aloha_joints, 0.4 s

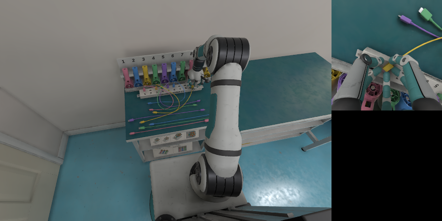R joints 13 45 83 0 52 -76, 666 -138 45, 1 0 -100, 45 89 0, 28, tips 0 -24 147, 22 -8 147, 12 17 147, -13 17 147, -20 -7 147. Torso joints 622. Base. Head -10 56. Camera 12 174 756, 55 -10 -83, -17 -99 0
[0.225, 0.777, 1.451, 0.002, 0.907, -1.331, 0.18, 0.000, -0.024, 0.147, 0.022, -0.008, 0.147, 0.012, 0.017, 0.147, -0.013, 0.017, 0.147, -0.020, -0.007, 0.147, 0.622, 0.000, 0.000, 0.000, -0.172, 0.973]

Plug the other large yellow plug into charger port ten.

[0.225, 0.782, 1.453, 0.003, 0.905, -1.334, 0.00, 0.000, -0.009, 0.139, 0.001, 0.000, 0.135, 0.000, 0.001, 0.136, -0.001, 0.001, 0.135, 0.000, 0.001, 0.135, 0.622, 0.000, 0.000, 0.000, -0.172, 0.973]
